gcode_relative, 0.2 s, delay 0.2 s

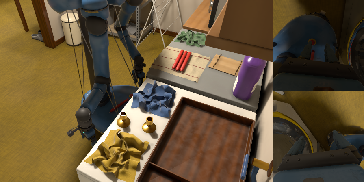R 172 -538 527, 0 0 -100, -94 35 0, 94. L 127 184 400, 0 -1 -100, 95 -30 0, 44. Base. Camera 757 -1108 1610, -33 66 -67, 89 45 0

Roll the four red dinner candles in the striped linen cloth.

T2 G91 G1 X-8.8 Y-9.5 Z-8.9 A-1.6 B0.6 C0.3 S38.0
